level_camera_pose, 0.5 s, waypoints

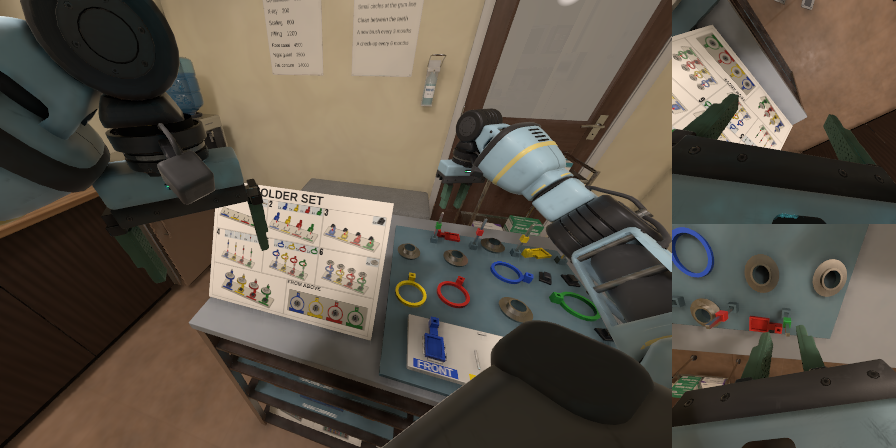R 327 330 552, -1 100 -1, -100 -1 -7, 32. L -154 197 206, 0 100 0, -89 0 -45, 110. Base. Camera 1357, 0 59 81, 100 0 0
R582582388499600499400499493032 L461549302500600500411500455110 B500500500

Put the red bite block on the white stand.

R586601400499600500404499530032
